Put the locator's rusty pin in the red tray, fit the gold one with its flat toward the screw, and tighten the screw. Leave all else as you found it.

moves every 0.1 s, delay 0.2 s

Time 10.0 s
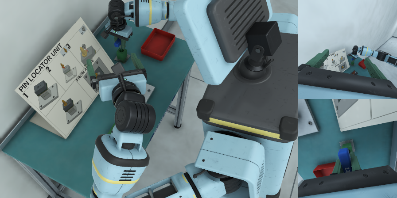C557 R461771494500600500411500546020e538717489 L468659379467520592594513531110e468708283

R500464500
R500456498
R502455494
R507461479
R512469464
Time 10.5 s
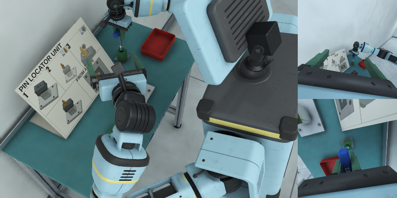C557 R461754493500600500411500546020e538710491 L469659379467520592594513531110e468708283

R516475456e507486508
R517478453e506476508
R517479452e503476504
R517480452e499479500
R516483453e497482498
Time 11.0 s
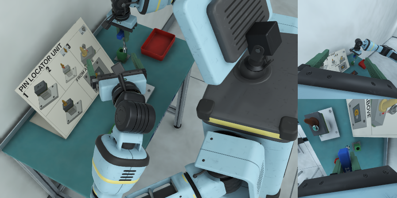C557 R468738473500600501411499546020e540702494 L469659379467520592594513531110e468708283

R516488454e494488495
R515493457e493492494
R513497461e494488494
R510502471e495491495
R506502481
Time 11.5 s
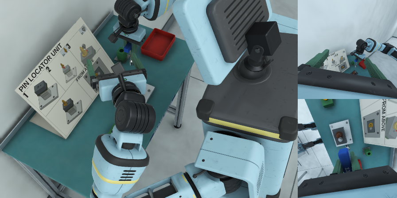C557 R477732449500600501411500546020e539693493 L468659379467520592594513531110e468708283

R503502492
hold
hold
hold
R499504497
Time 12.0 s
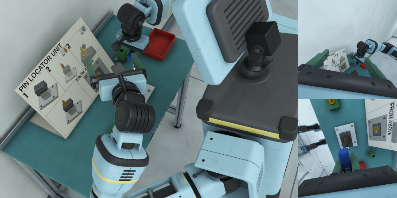C557 R479733442500600500411500546020e537691491 L468659379467520592594513531110e467708283

R498509495500499500500
R498512495
R499511496
R499509498
R500507499
R500506500
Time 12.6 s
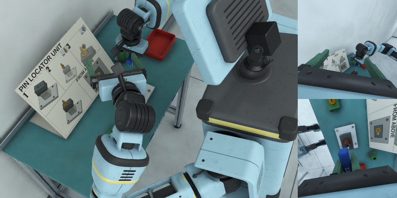C557 R479737440500600500411500545020e536694490 L468659379467520592594513531110e467708283

R500505500
R500503500
hold
hold
R500501500499482500500
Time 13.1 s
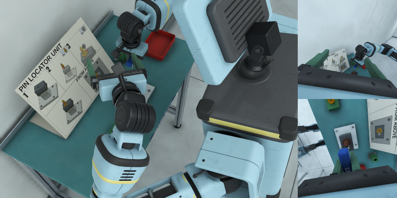C557 R479740440500600500411500545020e536695490 L469659379467520592594513531110e468708283

R500501500499464500500
R500501500500452500500
R500500500500447500500
R500500500500449500500
R500500500500458500540
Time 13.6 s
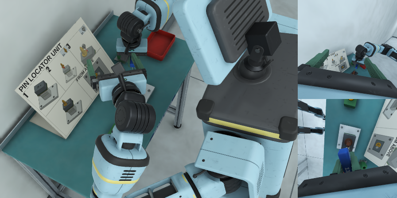C557 R479740440500600500400500493020e536695490 L469659379467520592594513531110e468708283

R499500500500477500540
R499500500500498500540
R500499500500516500540
R500500500500529501540
R500500500500542501529e502496501
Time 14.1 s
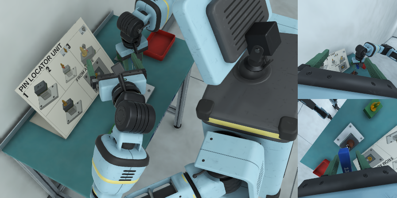C557 R478740440500600500412500452058e535696490 L468659379467520592594513531110e467708283

R500500500500551500500
R500499500500555500500
R500501500500556500500
R500500500500556500500
R500500500500556500500
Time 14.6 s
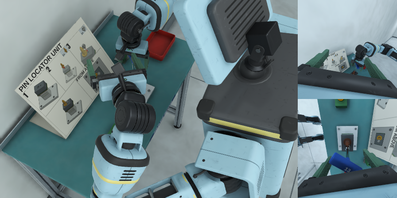C557 R479740440500600500406500535094e536695490 L468659379467520592594513531110e468708283

R500500500500556500500
R500500500500556500500e501497501
R500500500500556500500
R500500500500556500500
R500500500500556501500
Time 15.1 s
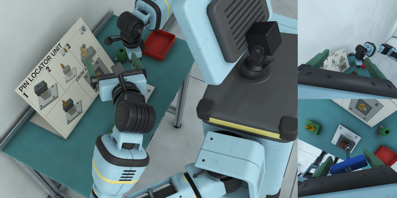C557 R478740440500600500483500599094e536695490 L468659379467520592594513531110e468708283

R500500500500555500460
R500500500500552500460
R499500500500545500460
R499500500500527500460
R500500500500507500460
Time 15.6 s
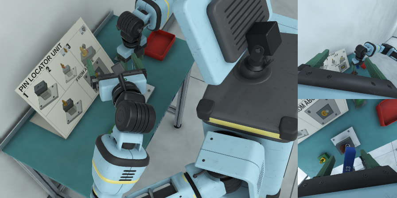C557 R478740440500600500574500567072e536694490 L468659379467520592594513531110e468708283

R500500500500484500460e500497500
R500500500500465500464
R500500500500453500500
R500500500500447500500
R500500500500445500500
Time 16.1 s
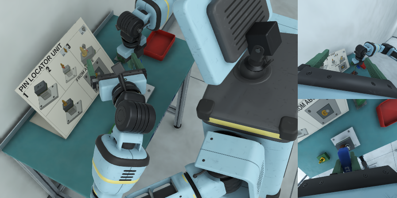C557 R478740440500600500560500580020e536694490 L469659379467520592594513531110e468708283

R499500500500444500500
R499500500500444500500
R499500500500443501500
R500500500499443501500
R499500500499444500500
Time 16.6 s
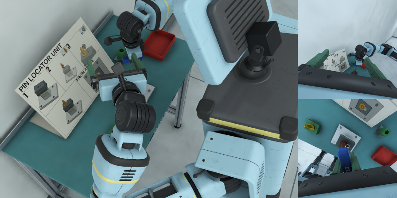C557 R478740440500600500462500593020e536695490 L469659379467520592594513531110e468708283

R499500500500444500500
R499500500500444501500
R499500500500444501500
R499500500500444500500e500497500
R499500500500449500500
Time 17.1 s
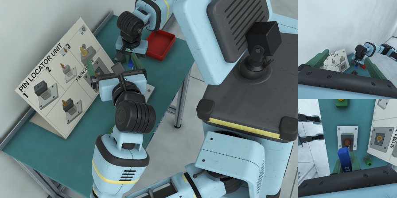C557 R478739440500600500401500514020e536696490 L469659379467520592594513531110e468708283

R499500500500458501540
R499500500500478501540
R500500500500498500540
R500500500500516500540
R500500500500529500538
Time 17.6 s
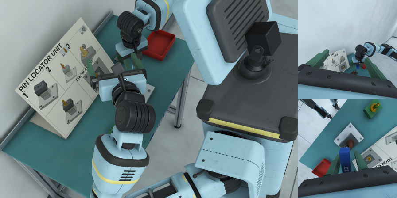C557 R478739440500600500415500448050e536695490 L468659379467520592594513531110e468708283

R500500500500542500500
R500500500500551500500
R500500500500555500500
R500500500500556500500
R500500500500556500500e501496501
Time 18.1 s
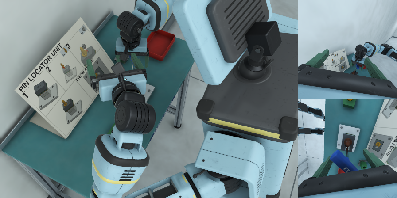C557 R478739440500600500401500515095e536695490 L468659379467520592594513531110e468708283

R500500500500556500500
R501500500500556500500
R501500500500556500500
R500500500501555500500
R500500500501555500500
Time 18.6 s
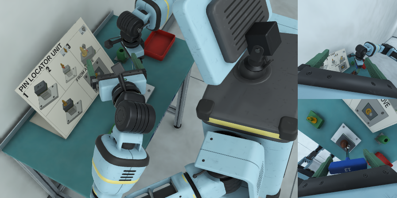C557 R478739440500600500464500593095e536694490 L468659379467520592594513531110e468708283

R500500500500556500500
R500500500500555500460
R500500500500551500460
R500500500500545500460e501496500
R500500500500527500460
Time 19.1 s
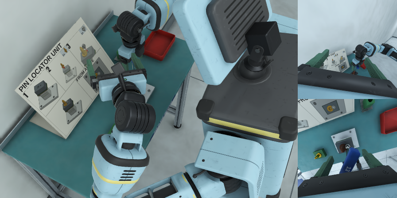C557 R478739440500600500561500579081e536694490 L469659379467520592594513531110e468708283

R500500500500507500460
R500501500500484500460
R499500500500466500460
R500499500500453500461
R500500500500447500500
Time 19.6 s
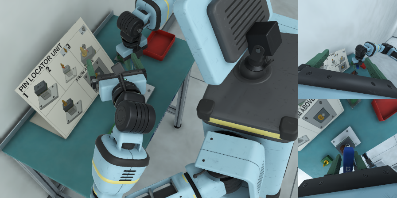C557 R478739440500600500573500569032e536693490 L468659379467520592594513531110e468708283

R500500500500444500500
R500500500500444500500
R500500500500444500500
R500500500500443500500
R499500500500444500500
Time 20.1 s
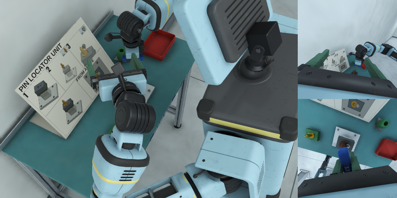C557 R478739440500600500482500598020e536694490 L469659379467520592594513531110e468708283

R499500500500444500500
R499500500500444500500
R499500500499444501500
R499500500499443501500
R499500500500444501500
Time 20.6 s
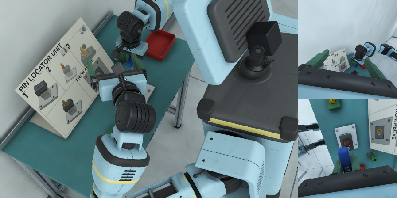C557 R478739440500600500406500534020e536695490 L469659379467520592594513531110e468708283

R499500500500450500500e500497500
R499500500500458500500
R499500500500474501500
hold
hold
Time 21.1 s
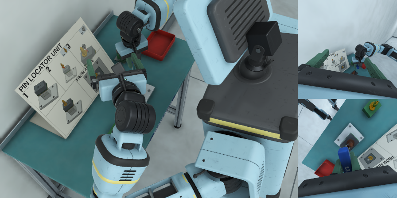C557 R479739440501600500415501448020e536695490 L469659379467520592594513531110e468708283

hold
R499500500500503501540
R499500500500508501540
R500500500500518500540
R500500500500529500540
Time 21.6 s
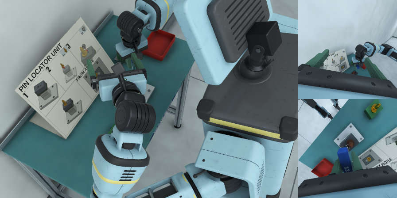C557 R478739440500600500415500448032e536695490 L469659379467520592594513531110e468708283

R500500500500541500540
R500500500500551500500
R500500500500555500500
R500500500500555500500
R500500500500556500500e500496501
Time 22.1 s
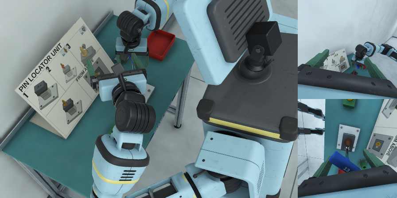C557 R478739440500600500403500525094e536695490 L468659379467520592594513531110e468708283

R500500500500556500500
R500500500501556500500
R500499500501556500500
R500500500500556500500
R500500500500556500500
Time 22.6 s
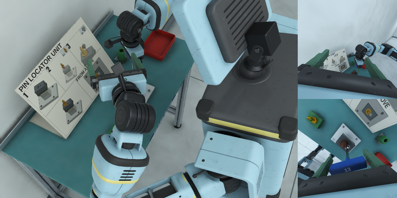C557 R478739440500600500463500593094e536694490 L469659379467520592594513531110e467708283

R500500500500556500500
R500500500500555500460
R500500500500552500460
R500500500500545500460e501496500
R500500500500527500460
